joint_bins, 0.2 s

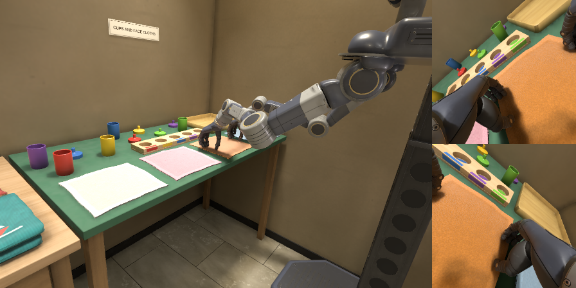R joints -3 43 -16 58 1 -64 19, 664 -93 22, 0 3 -100, 100 0 0, 45, tips 15 17 124, 21 77 125, 4 77 125, -12 78 122, -28 79 109. L joints 21 56 -69 61 29 -58 41, 660 111 23, 0 -3 -100, -100 0 0, 44, tips 15 -17 124, 21 -76 125, 4 -77 126, -12 -78 122, -27 -79 109. Torso joints 575. Base. Camera -43 961 417, 59 -74 -33, -77 -64 7

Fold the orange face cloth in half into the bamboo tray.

128 127 128 128 128 129 128 120 128 128 128 128 128 128 128 128 128 128 128 128 128 128 128 128 127 128 127 127 129 128 119 128 128 128 128 128 128 128 128 128 128 128 128 128 128 128 128 128 128 128
